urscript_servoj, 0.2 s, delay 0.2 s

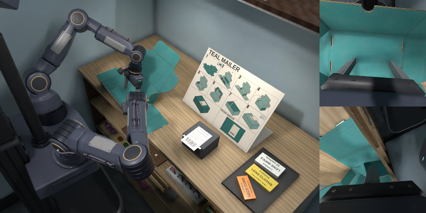R joints 63 56 86 127 -66 51 -13, 385 -113 61, 19 53 -83, -94 34 1, 0. L joints 0 55 30 84 -37 75 44, 459 57 17, -27 0 -96, 1 100 0, 100. Torso joints 451. Base. Camera -42 -977 1043, 39 59 -71, 83 -56 -1
servoj([1.0936, 0.9714, 1.4989, 2.2154, -1.1602, 0.8918, -0.2219]) # right
rq_move(255) # right
servoj([0.0040, 0.9516, 0.5210, 1.4619, -0.6378, 1.3155, 0.7740]) # left
rq_move(24) # left
set_torso([0.451])
set_base([0.000, 0.000, 0.0000])

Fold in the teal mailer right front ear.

servoj([0.9528, 1.1045, 1.4701, 2.0960, -1.0911, 0.9607, -0.4509]) # right
rq_move(254) # right
servoj([0.0075, 0.9709, 0.5109, 1.4716, -0.6481, 1.2895, 0.7785]) # left
rq_move(23) # left
set_torso([0.450])
